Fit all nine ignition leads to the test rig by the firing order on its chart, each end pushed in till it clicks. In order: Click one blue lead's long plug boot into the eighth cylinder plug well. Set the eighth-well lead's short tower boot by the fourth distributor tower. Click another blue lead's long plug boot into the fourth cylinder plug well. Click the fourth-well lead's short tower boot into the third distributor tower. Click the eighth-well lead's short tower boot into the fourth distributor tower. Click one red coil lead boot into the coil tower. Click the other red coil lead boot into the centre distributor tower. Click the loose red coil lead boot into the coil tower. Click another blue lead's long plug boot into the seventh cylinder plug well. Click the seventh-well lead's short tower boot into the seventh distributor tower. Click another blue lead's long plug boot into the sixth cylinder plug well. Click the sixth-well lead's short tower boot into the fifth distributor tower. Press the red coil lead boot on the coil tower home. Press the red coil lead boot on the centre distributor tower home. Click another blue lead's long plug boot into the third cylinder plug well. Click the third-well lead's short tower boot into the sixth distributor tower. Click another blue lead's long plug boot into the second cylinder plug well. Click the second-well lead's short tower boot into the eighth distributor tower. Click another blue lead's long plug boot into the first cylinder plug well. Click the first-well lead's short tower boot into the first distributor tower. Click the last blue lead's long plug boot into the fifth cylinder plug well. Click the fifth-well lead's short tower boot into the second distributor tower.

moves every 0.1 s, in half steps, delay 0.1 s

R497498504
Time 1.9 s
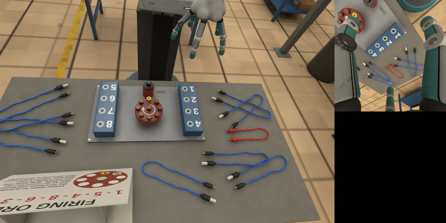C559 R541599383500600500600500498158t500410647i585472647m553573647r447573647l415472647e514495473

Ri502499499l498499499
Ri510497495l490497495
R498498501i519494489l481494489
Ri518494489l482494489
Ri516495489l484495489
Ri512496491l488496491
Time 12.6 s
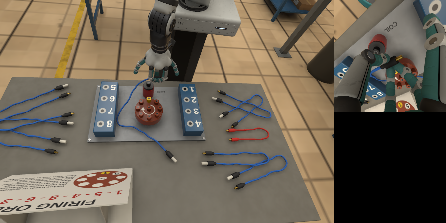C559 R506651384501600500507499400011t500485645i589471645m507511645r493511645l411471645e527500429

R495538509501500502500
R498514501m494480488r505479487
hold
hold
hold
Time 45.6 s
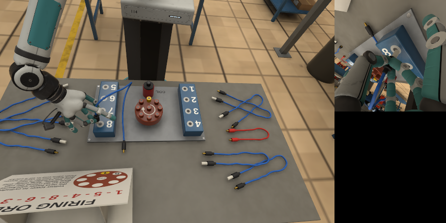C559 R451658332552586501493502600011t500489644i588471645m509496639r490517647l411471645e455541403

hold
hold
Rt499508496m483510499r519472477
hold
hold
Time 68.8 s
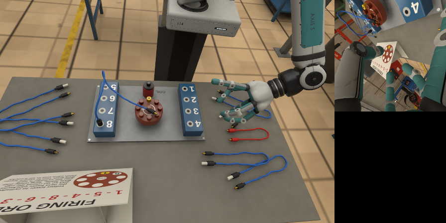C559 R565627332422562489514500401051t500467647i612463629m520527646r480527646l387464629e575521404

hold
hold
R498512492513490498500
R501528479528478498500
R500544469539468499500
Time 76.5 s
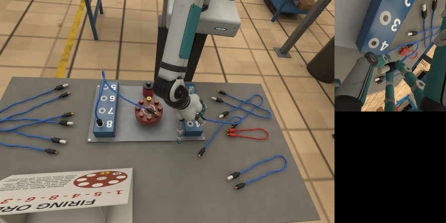C559 R547652339561579509575446462021t500487647i613463629m508514649r485522648l387463629e525523395

R483514520480522478500m497499499r502499499
R491526513488512490500t500501499
R495534507
R497522504
R499506503
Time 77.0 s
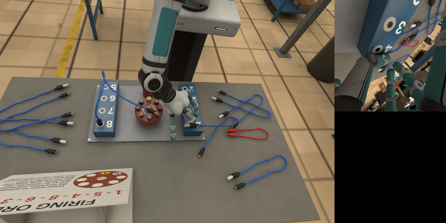C559 R544658342569573495566436461018t500488646i613463629m506513648r487520647l387463629e519526395

hold
hold
R501472502t500495500m504500498r504493499
R503448501501498502500t500492500m506503498r502496499
R506444499505494511500t500489500m508506499r499500499
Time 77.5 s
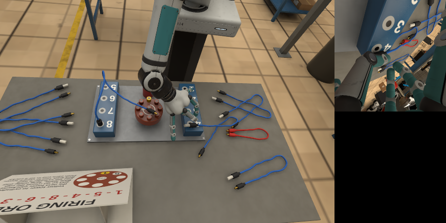C559 R544653342568573496566436461018t500484646i613463629m508513646r489517647l387463629e520522398

R514452497511490522500t500489500m508509500r495505500
R525456492513486536500t500489500m507510500r493508500
R531460491511484550500t500490500m507509500r493509500
R535460490500486560500
R538460490490488561500m503504501
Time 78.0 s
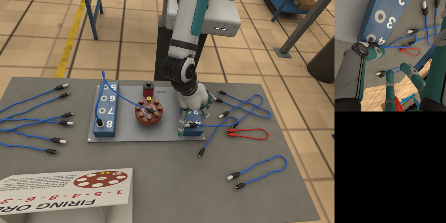C559 R549643340541591509586464465045t500469646i613463629m518525646r482525646l387463629e532514403

R534464492482490549500
R524474495481494534500
R511486499488498517500
hold
hold
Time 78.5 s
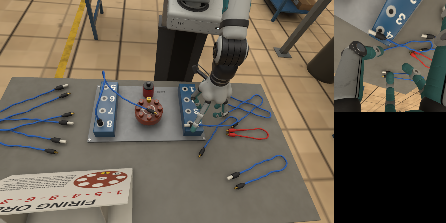C559 R555637338509600498596491473051t500467646i613463629m520527647r480527646l387463629e545505414

hold
R499498503500510500500t500501501m499498500
R499498503500524500500t500504501m497496500r503497501
R499500503500540500500t500508500m495493500r505494500
R501502502501552502500t500506500m495494500r506491500
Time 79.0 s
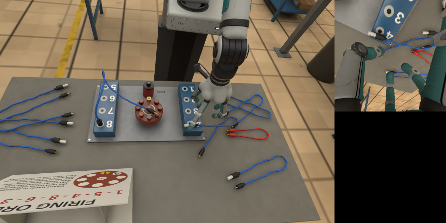C559 R555637338508600497590491456043t500471647i613463629m518524647r482525647l387463629e545505415

R501504502501564502500t500506500r503495500
R501504502501570502500t500505500m497496500r503496500
R501502502500572500500t500505498m497496498r502497498l501500501
R501502502500574500500t500513494i496501504m493490495r507490495l504501504
R500502500503574501500t500501500i500499500m500499500r501500500l500499500
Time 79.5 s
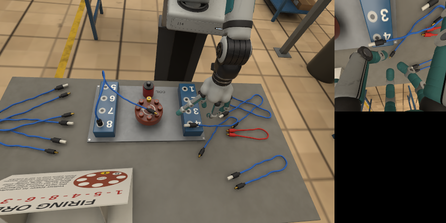C559 R556638338504600494550493414027t500479646i613463629m513517646r487518646l387463629e546505415

R500504500503574501500t500505498i498501502m497496498r503497498l502501502
R503504501500574500500t500494503i502500498m503504502r498503502l498500498
R501502502500572500500r498502502
R501502502502572499500m502503502
R500502500502574499500
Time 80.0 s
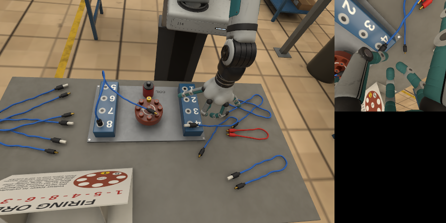C559 R557640337499600495476495403026t500479646i613464629m512517646r488517646l387464629e548506413

R501502502502574499500
R501502502502574499500
R500502500500574500500
R500504500499572498500
R501504502501572497500
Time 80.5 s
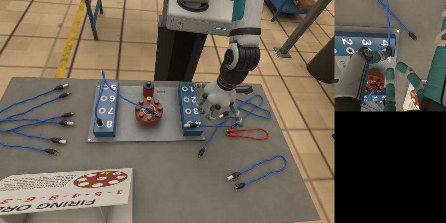C559 R557641337497600497423496437027t500479647i613464629m513517647r487517647l387464629e549507412

R499502503501574497500
R498502501499574498500
R498502501499572498500
R500504500501572497500
R500502500501574497500
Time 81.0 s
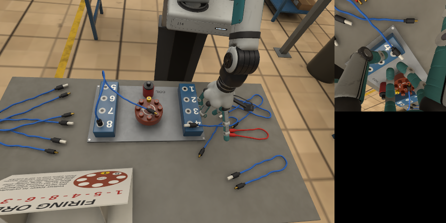C559 R558642337498600500400498509027t500479647i613464629m513517647r487517647l387464629e549509410

R499502503500574500500
R499502503500572500500
R499504503499572498500
R498504501497574499500
R498504501497574499500
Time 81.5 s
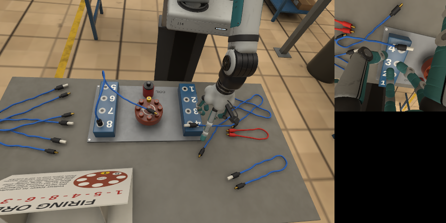C559 R558644337499600501430499571027t500479647i613464629m513517647r487517647l387464629e549509409

R498506501499570498500
R494524501499552498500
R487546500500534500500
R480560501500518500500
R478558500
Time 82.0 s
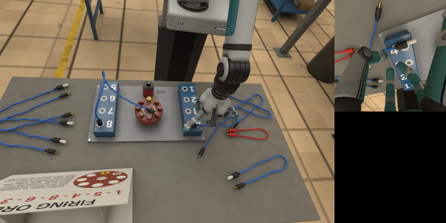C559 R556653336500600501467499594027t500479647i613464629m513517647r487517647l387464629e548514403

R485534501
R495510503
hold
hold
R483510502
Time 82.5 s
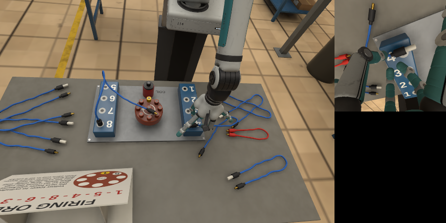C559 R554658336500600500467500594027t500479647i613464629m513517647r487517647l387464629e548516400

R469524504498500501500
R470530503
R481528503
R490528503
R495526503
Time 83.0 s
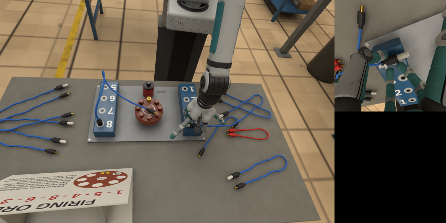C559 R548666337500600500467500594027t500479647i613464629m513517647r487517647l387464629e545520396

R496514502
hold
hold
Rt500503500m498498500r502498500
Rt500507500m496495500r504495500
Rt500507500m495492500r506492500
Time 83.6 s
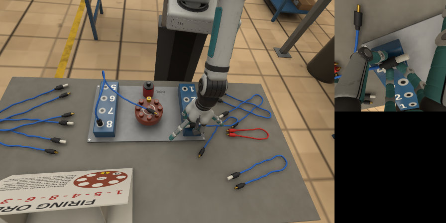C559 R548668337500600500467500594024t500480647i613464629m512516647r488516646l387464629e545521395

Rt500499500m501500500r503496500
Rt500503498m499497498r501499499
Rt500509496i497501503m497495497r502497497l503501503
R499496503t500513494i494502505m494492495r504494496l506502505
R499486503t500513494m494491495r505492495
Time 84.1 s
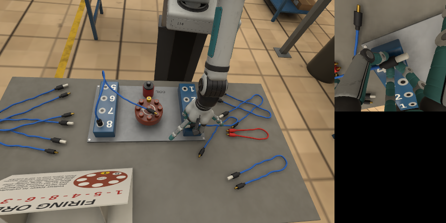C559 R548667336500600500467500594019t500483647i612464630m510515647r491513647l388464630e545521395

R499470503i494502505m494490495l506502505
R499452503t500511494i494502505m495490495l506502505
R499442503i494502505r504491495l506502505
R498442501i494502504l506502504
R498456501i493502504l507502504
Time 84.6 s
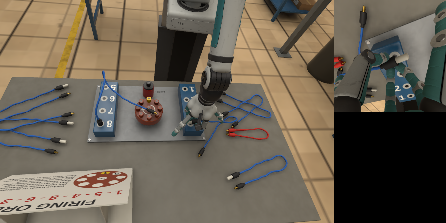C559 R548658337500600499467500594017t500484647i603467637m510515647r491513646l397467637e545516401

R498478501i493502504l507502504
Ri493502504l507502504
Ri493502504l507502504
Ri494502503l506502503
R497500504504504494500
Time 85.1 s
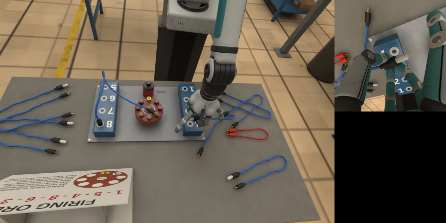C559 R548653337500600500467500594017t500484647i592470644m510515647r491513646l408470644e545513404

R499504503513510485500
R501506502518514478500
R501506502517516472500
R500506504515516468500
R500506504514516469500
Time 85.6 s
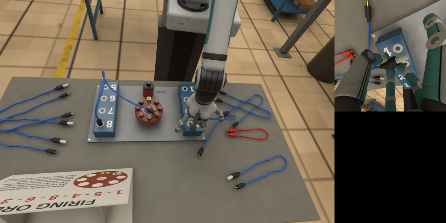C559 R549654337518598511477493597017t500484647i590471645m510515647r491513646l410471645e539518398

R500506504509518469500r503490495
R500506504506518466500
R500506504503518465500
R501508506501518466500
R499508507497520466500
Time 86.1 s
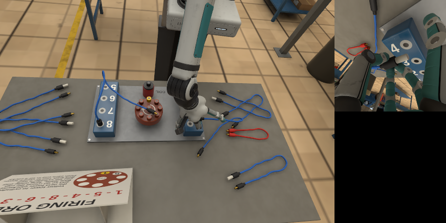C559 R551656338549586512490491599017t500483647i590471645m509515647r491513646l410471645e530524394

R499506507493520468500
R499508507491520469500
R501508506488522470500m497491495r503491495
R500512504489518478500
R501518506
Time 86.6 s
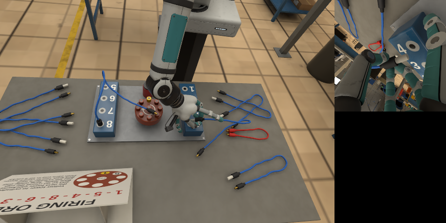C559 R552658339573569495508499600017t500483647i590471645m509514646r491513646l410471645e521528392

R502516504
R502508504
R501500502
hold
hold
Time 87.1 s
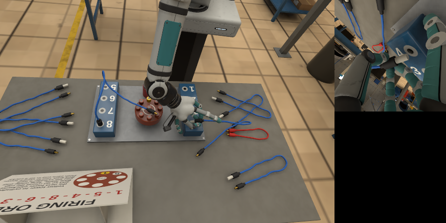C559 R552661339574567493510500600017t500483647i590471645m509514646r491513646l410471645e521530391

Rm497491496r502490495
hold
hold
hold
hold
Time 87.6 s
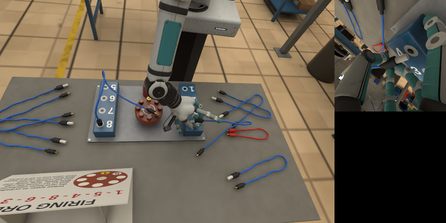C559 R552661339574567493510500600017t500483647i590471645m509514646r491513646l410471645e521530391

R499504503499500498500
R501510502
R500510500
R500506500
R499504503
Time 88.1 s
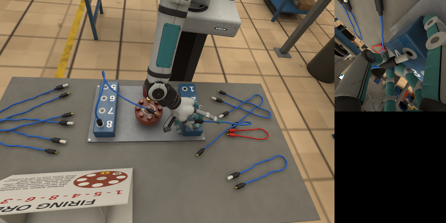C559 R552663339574567493510500600017t500483647i590471645m509514646r491513646l410471645e520532390

R499504503
hold
Rt500512493m498491496r501490495
hold
hold
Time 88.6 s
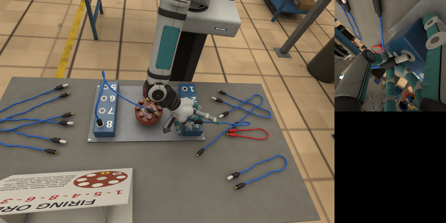C559 R552664339574567492510500600017t500483647i590471645m510514646r491512646l410471645e520533389

Rt500506497m499496498r501495498
Rt500500501m499500500r500501500
Rt500499500m500501500
Rm501501500r499501500
Rt500499499
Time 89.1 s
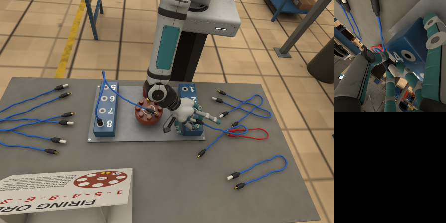C559 R552664339574567492510500600019t500481647i590471645m510514646r490514647l410471645e520532389

Rm502502500r499501500
Rt500496500m503504500r497503500
Ri507498497m502503500l493498497
Ri513496493r498503500l487496493
Ri512496493m501501500r499502500l487496492
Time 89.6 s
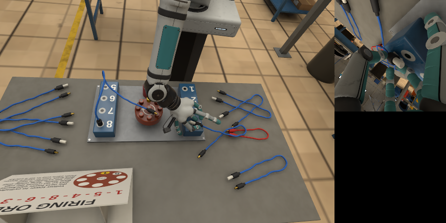C559 R552664339574567492510500600028t500477647i593470644m512518646r488517646l404469642e520532390

Ri515495490l489496492
Ri514496490l493497494
Ri515496489
Ri514497489
Ri515497488
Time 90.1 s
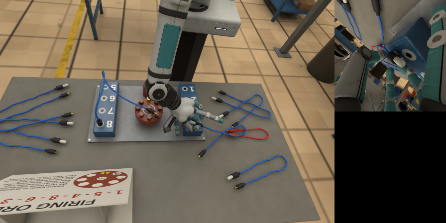C559 R553664339574567492510501600029t500477647i602466638m513518646r487518646l393465634e520532390

R499502503504496505500t500497499i515497487m502502500r498503500l497499498
R501498502512490514500t500496499i517497484m503503500r497504500l496499497
R502494499518482527500i513498486l496499497
R503488501518474540500t500498500i501500499
R504484500512472552500i498500502l498500498
